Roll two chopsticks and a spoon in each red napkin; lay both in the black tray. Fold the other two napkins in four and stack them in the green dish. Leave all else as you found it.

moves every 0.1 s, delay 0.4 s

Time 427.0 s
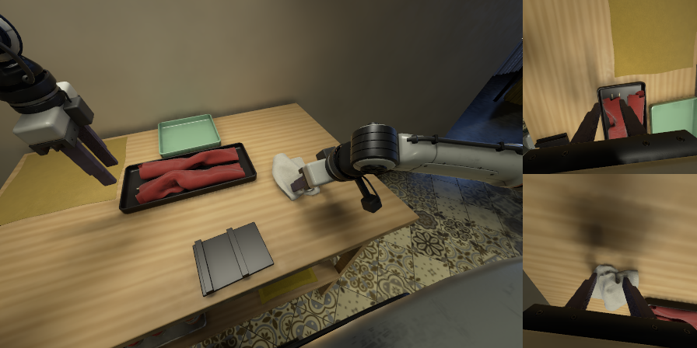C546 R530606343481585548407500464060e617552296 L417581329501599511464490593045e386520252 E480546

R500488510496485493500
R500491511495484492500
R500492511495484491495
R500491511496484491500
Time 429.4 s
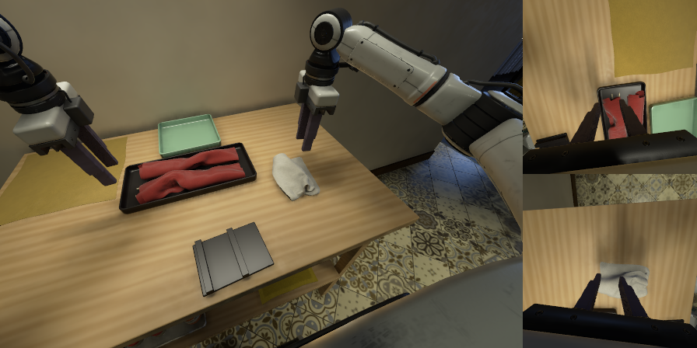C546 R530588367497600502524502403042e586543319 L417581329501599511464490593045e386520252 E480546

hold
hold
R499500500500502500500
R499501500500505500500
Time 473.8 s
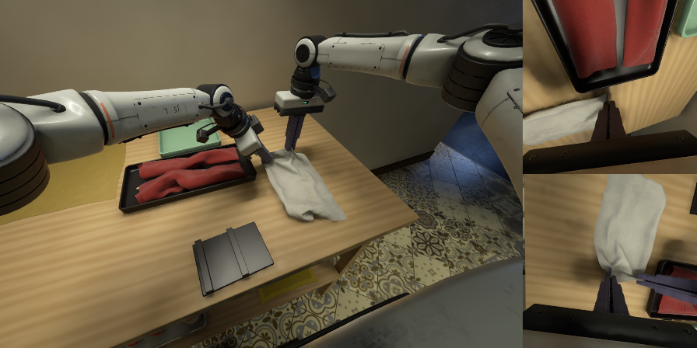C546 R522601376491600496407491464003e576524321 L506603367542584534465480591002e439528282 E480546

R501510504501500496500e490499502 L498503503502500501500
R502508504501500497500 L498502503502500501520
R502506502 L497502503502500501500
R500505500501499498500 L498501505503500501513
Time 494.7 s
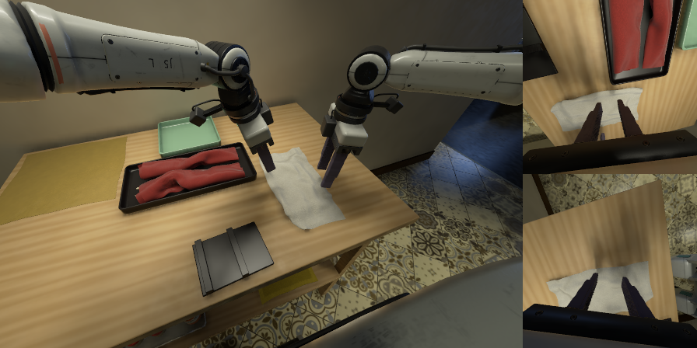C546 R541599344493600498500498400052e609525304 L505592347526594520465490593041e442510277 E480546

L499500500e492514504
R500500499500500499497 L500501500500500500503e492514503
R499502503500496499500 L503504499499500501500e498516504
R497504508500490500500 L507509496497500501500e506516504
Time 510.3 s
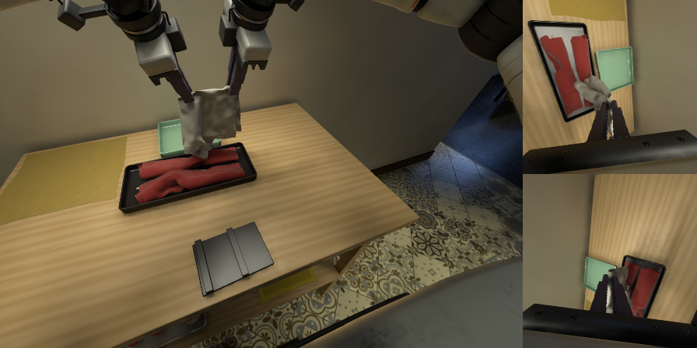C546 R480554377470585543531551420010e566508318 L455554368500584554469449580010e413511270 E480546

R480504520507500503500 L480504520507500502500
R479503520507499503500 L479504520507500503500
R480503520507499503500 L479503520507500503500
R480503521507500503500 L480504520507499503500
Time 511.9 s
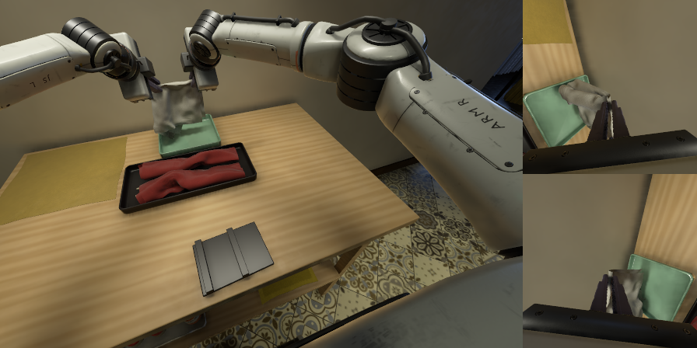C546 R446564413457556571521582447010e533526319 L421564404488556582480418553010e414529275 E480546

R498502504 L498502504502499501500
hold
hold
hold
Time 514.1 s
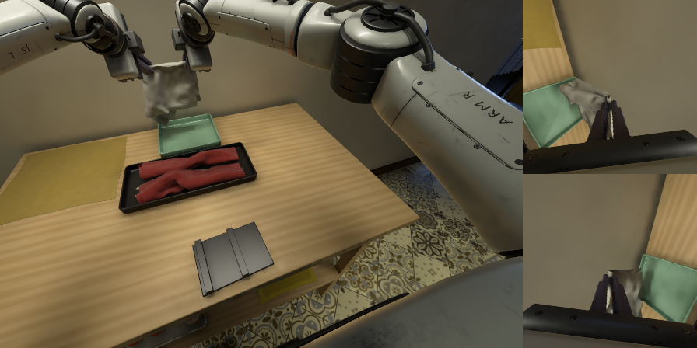C546 R446548409458557571521582446010e535517317 L421548400488557581479418554010e412520272 E480546

R508491469492500497500 L508490468492500497500
R508491468492500497500 L509491468492500497500
R509491468492500497500e509485495 L509491468492500497500
R508490468492499497500e508485495 L508491469492500497500
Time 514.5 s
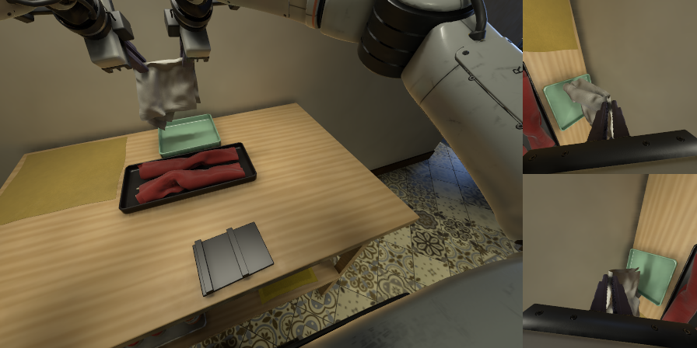C546 R450543396461566564524574437010e541510317 L425543386490566575476426563010e406513267 E480546

R508491468492499497500e508487495 L508491469492500497500
R507494468492500497500 L507493468492501497500
R507496467493500497500 L507496467492501497500
R506497467493500498500 L506497467493500497500
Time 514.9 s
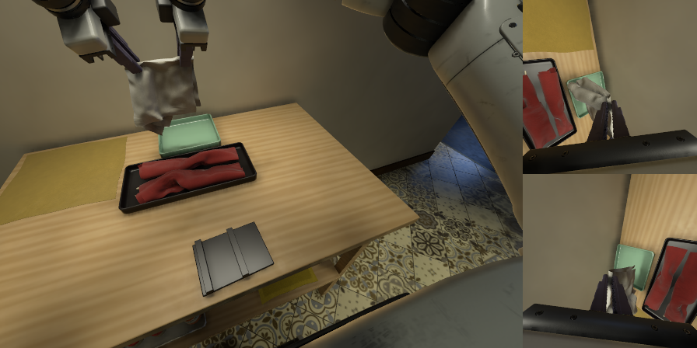C546 R454539382464575556527566430010e546504315 L428539372493574567473434570010e402508262 E480546

R505499467493500498500 L506499466493500498500
R505500467493499498500 L505500466493500498500
R505500466493499498500e505492496 L504500467493500497500
R505500466493500498500 L505501467493500497500
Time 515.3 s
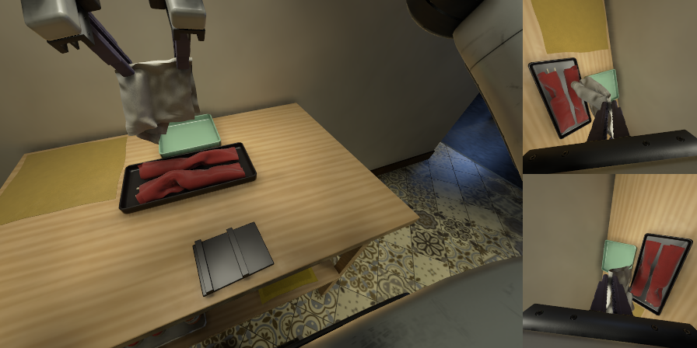C546 R457537368467581548529557423010e549500314 L432537358497581558470444577010e398505257 E480546

R505500466493500498500 L506500466493500498500
R505500466493499498500 L505500466494500498500
R505500466493499498500 L505500466494500497500
R505500466493500498500e502493496 L505500466493500497500
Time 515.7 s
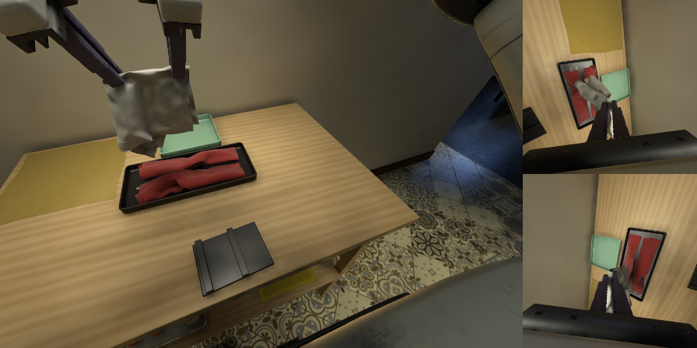C546 R459537353469586539531548418010e552497312 L434537343500586550469452582010e393504251 E480546

R505500466493500498500 L505500466492500498500
R506500466493500498500 L506500466493500498500e494495488
R505500467493499498500 L506500467493500497500
R505500468494499498500 L504500468493500497500
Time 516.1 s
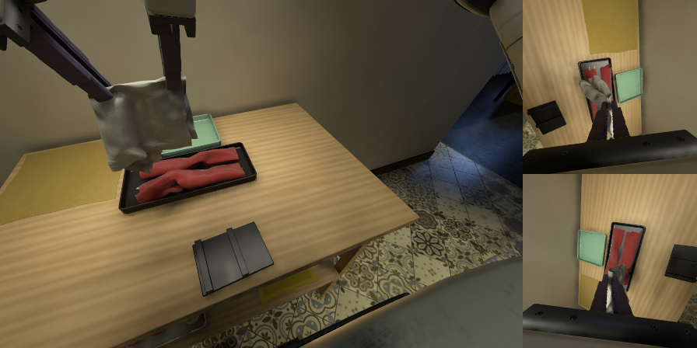C546 R461537340470590531533540415010e553496312 L436537330503590544467460585010e390503247 E480546

R504500470494500498500 L504500470494500498500
R504500478495500498500 L503501478496500499500
R502500486 L503500486497500499500
R501501494 L501500494
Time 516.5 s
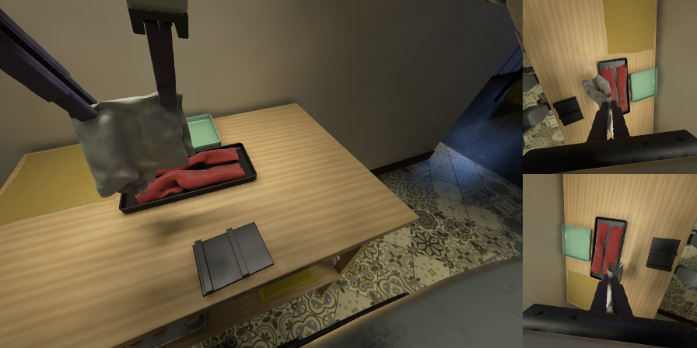C546 R463537325473594522534531411010e554494310 L438537316506594534466470589010e387502242 E480546

R500501498499500500500
hold
hold
L500500500
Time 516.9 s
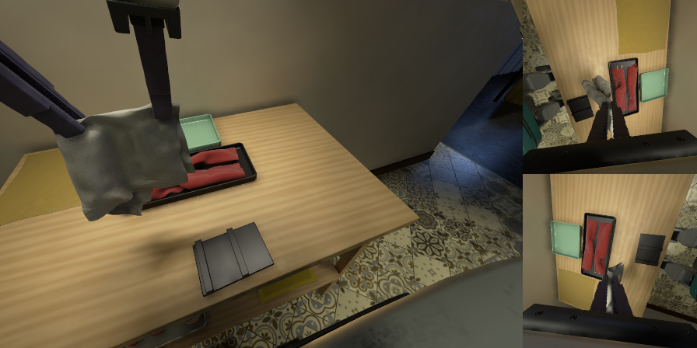C546 R465537317475595517535526410010e554493310 L440537307508595529465475590010e385502238 E480546

hold
hold
hold
hold
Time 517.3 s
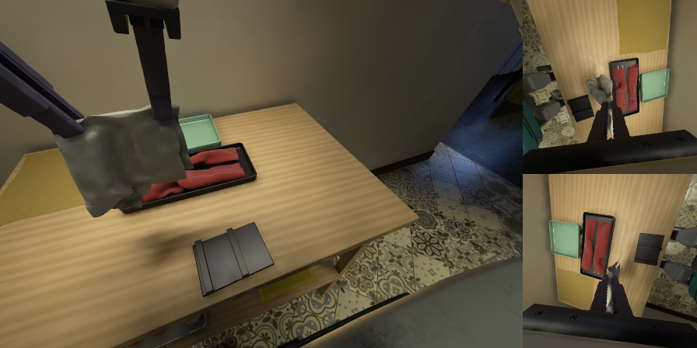C546 R465537317475595517535525410010e554493310 L439537307508595529465476590010e385502238 E480546

hold
hold
hold
hold
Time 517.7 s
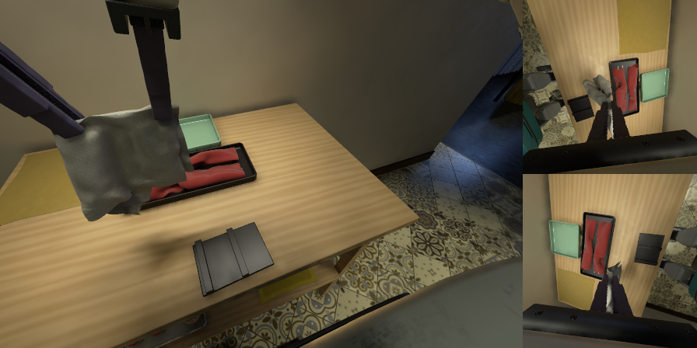C546 R465537317475595517535525410010e554493310 L439537307508595529465476590010e385502238 E480546

hold
hold
hold
hold
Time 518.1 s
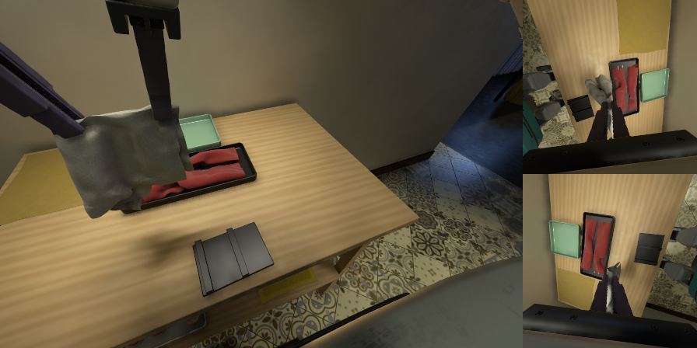C546 R465537317475595517535525410010e554493310 L439537307508595529465476590010e385502238 E480546

hold
hold
hold
hold
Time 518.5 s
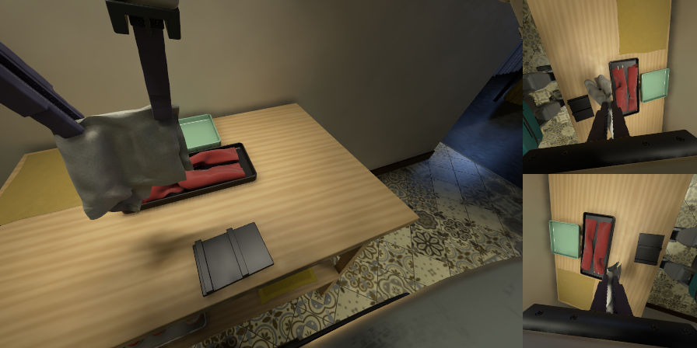C546 R465537317475595517535525410010e554493310 L439537307508595529465476590010e385502238 E480546

hold
hold
hold
R500500500500500500510
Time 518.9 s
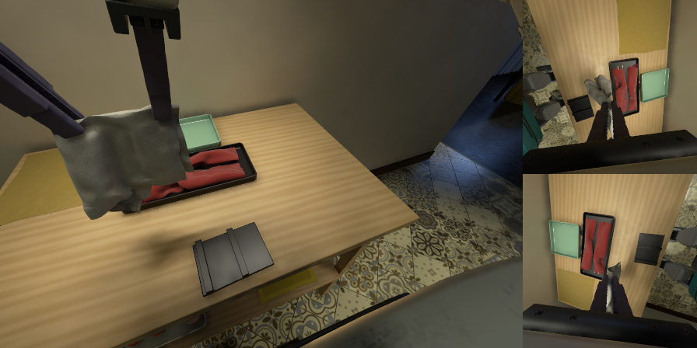C546 R465537317475595517535525410010e554493310 L439537307508595529465476590010e385502238 E480546

hold
hold
hold
R500500500500500500510
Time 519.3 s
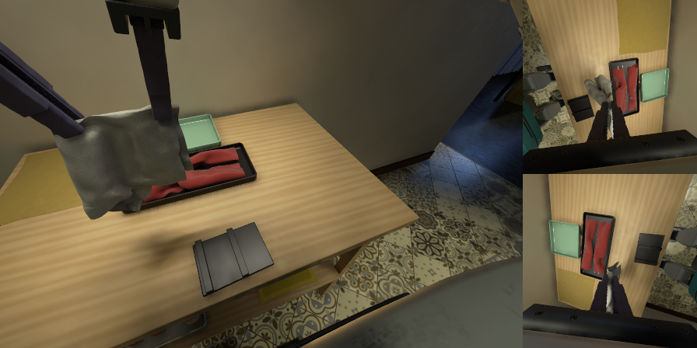C546 R465537317475595517535525410010e554493310 L439537307508595529465476590010e385502238 E480546

hold
hold
hold
R502500501
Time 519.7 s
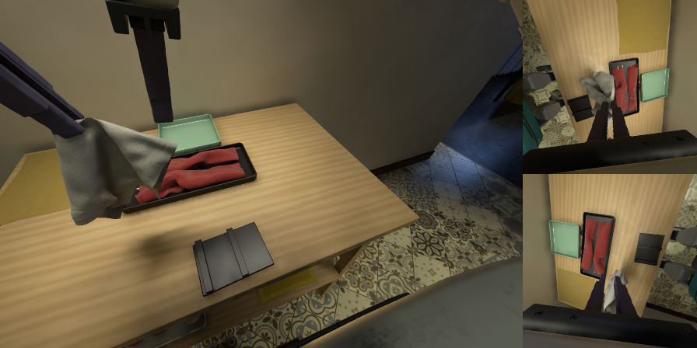C546 R465537317475595517535525410029e554493310 L439537307508595529465476590010e385502238 E480546

R506499502498499502500
R513498505496498505504e522506504
R521498508494498507500
R525499510493498510506
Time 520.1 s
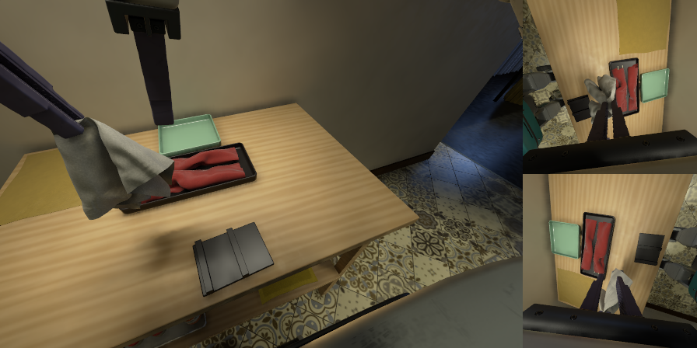C546 R465537317475595517535525410030e554493310 L439537307508595529465476590010e385502238 E480546

R523502508492497511500
R518505505492497511504
R512509502492498511500 L500499500
R509512501492498512500 L500497499500500499500
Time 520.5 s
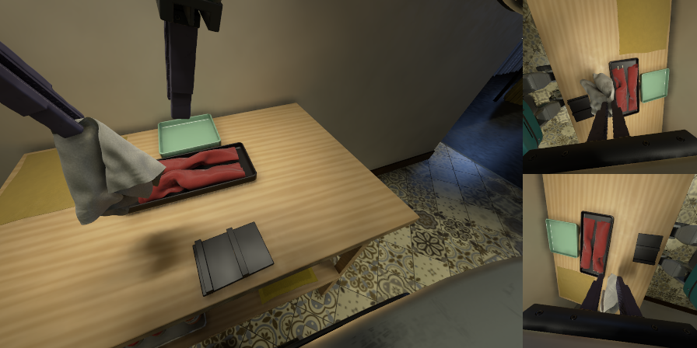C546 R473536320465593508535521409033e568498313 L439537307508595529465475590010e385502238 E480546

R508512500492498512500 L501495499500501498500
R508512500492498512500 L501494499500501498500
R507512500492498512503e526525496 L501493499500500498500
R507513500492498512500e525524494 L502492499500500498500
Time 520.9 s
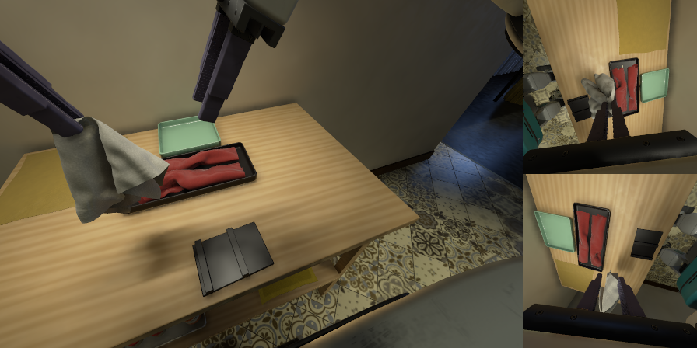C546 R479540321449586496535516408037e583510315 L440536307509595529465476590010e385502238 E480546

R505513500492498512500 L501492499500501498500
R503513499492498512500 L501493498500501498500
R500514498492499512500 L501493498499500498500
R498515498493499512500 L501493499499500498500
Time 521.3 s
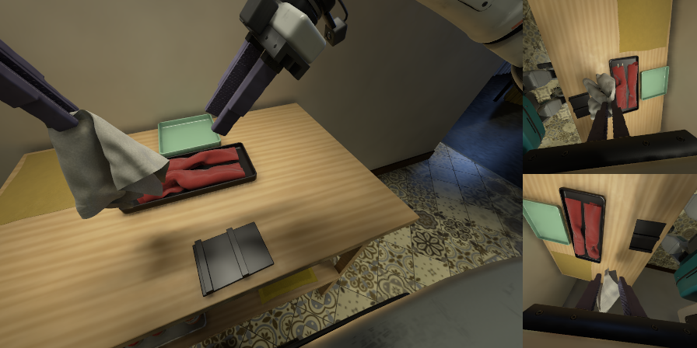C546 R482546321434574484535512407040e595522313 L440533306512595529465477591010e385502238 E480546

R497515498493499512500 L502493499500500498500
R497515497492499512500 L501493499500501498500
R497515497492499512500 L501492499500501497500
R497514498492499512500 L501492499
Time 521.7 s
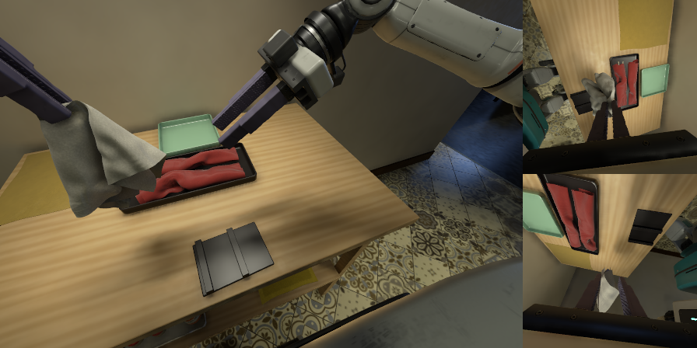C546 R482552321423558475535507407040e602533311 L441530306515595528465479591010e385501238 E480546

R497514499493500512500 L501493499500500498500
R498513499494500510500 L501494499500500498500
R499509499496500507500e502509497 L501496499
R499505499497500504500 L500498499
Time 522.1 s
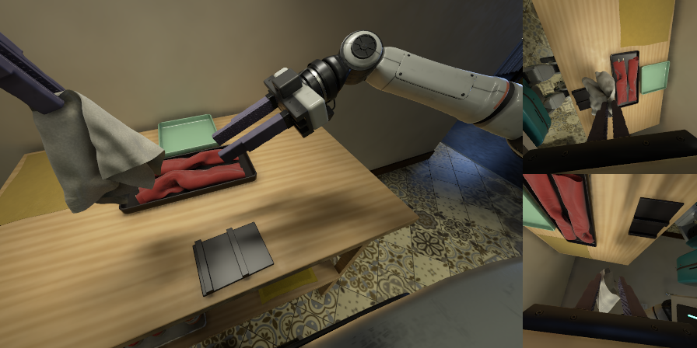C546 R481558319414540468536503407040e606543308 L441527305519594528465480591010e385501237 E480546

L500499500
hold
L500500500
hold
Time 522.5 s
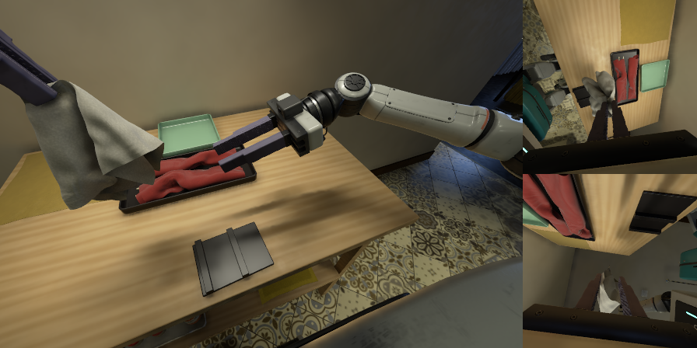C546 R480562319410527466536500407040e607548306 L441525305521594528465480591010e386500237 E480546

hold
hold
E510499
E535496
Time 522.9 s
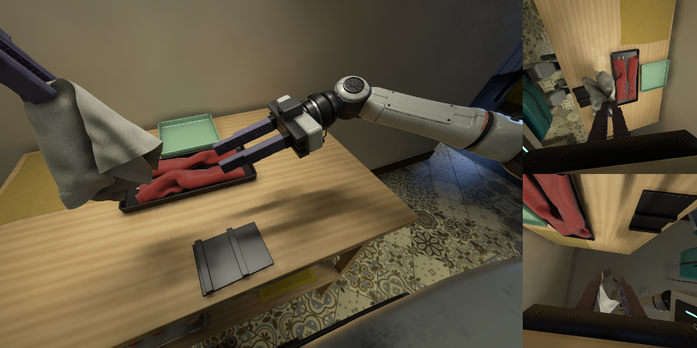C546 R480562319410527465536500407040e607548306 L441525305520594528465480591010e386500237 E480546

E565493
E586491
E587491
E566493
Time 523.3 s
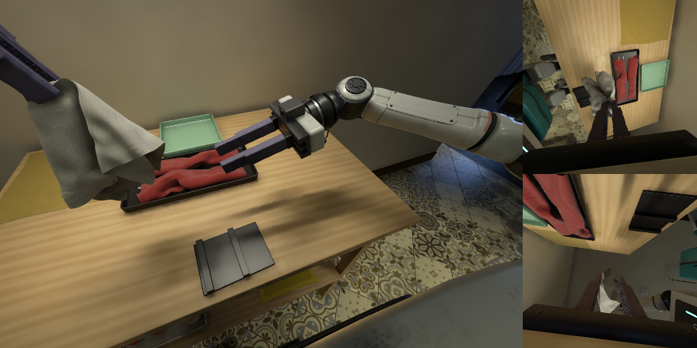C545 R484562319409527469532500405040e610548301 L445525307522594527469480593010e386500242 E483545

hold
hold
hold
hold
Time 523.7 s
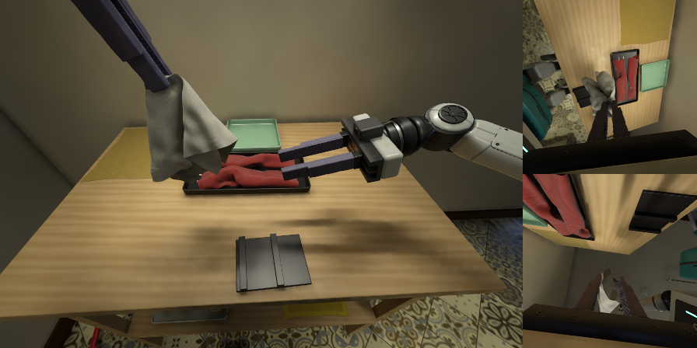C543 R516563319404527502497500400040e628549259 L474525321530594518502480598010e397501280 E502543

hold
hold
hold
hold
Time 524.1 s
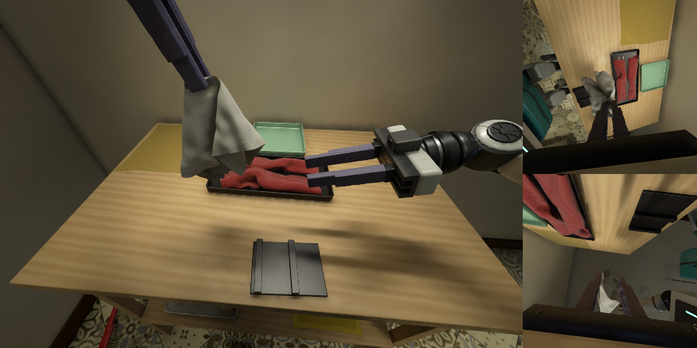C543 R521563318404527508492500400040e629549252 L480525323531594516508480598010e400501286 E506543

hold
R498500500500500502500 L500498500
R496500500500500503497 L500496500
R493501501501500505500e496514502 L500493500
R490501501501500507500e495519502 L500491500
R489502500501500508500e494518503 L500489500
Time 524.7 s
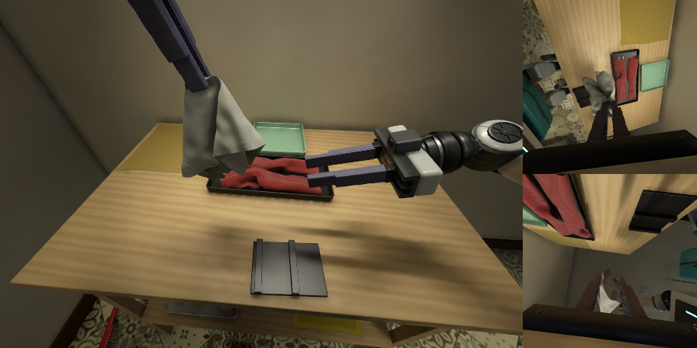C543 R520563318404526508492500400040e629549252 L480525323531594516508480598010e400501286 E506543

R489501500501500508496e494519502 L500489500
R489501501501500508500e493521502 L500488500e503492496
R489501501500500509500e492521502 L501488500e503490495
R489501501500500509500e491521502 L501488500e503492496
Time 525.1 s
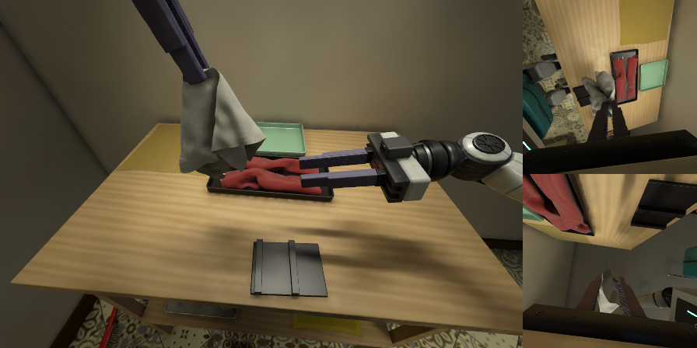C543 R517563318402517508492500400037e628556253 L480522323531594516508480598010e401499286 E506543

R489501501501500508497e490522501 L500489500e504494498
R488501501501500508500e489523501 L500490500e503493497
R488501501501500508500e488523501 L500490500e503492495
R486500501501500508500e486524501 L500492500e502493495
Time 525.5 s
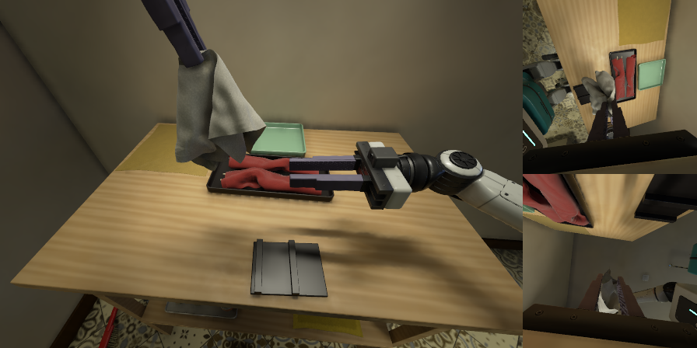C543 R512564319400504507493500400034e624565254 L480517323531594516508480598010e403496284 E506543

R484498501500500508500e483525502 L500495500e501494495
R481496501500500507500e481525502
R480496501501501507500e479525503
R480495502501501507500e477524503
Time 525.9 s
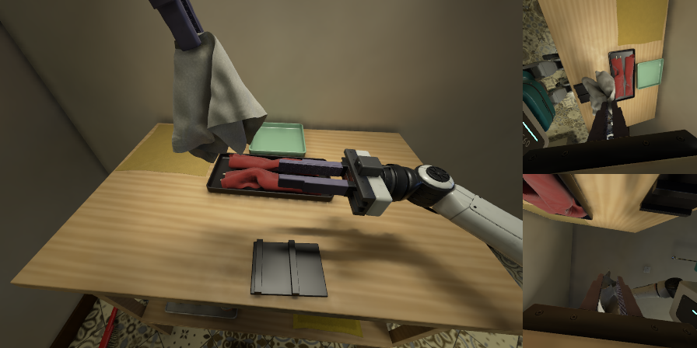C543 R507564319400494507493501400031e620572254 L480513323531594516508480598010e405493283 E506543

R480495502500500507500e475524502
R479495501500500506500e473523502
R479495501500500506500e472522501
R480495502501500506500e472520500
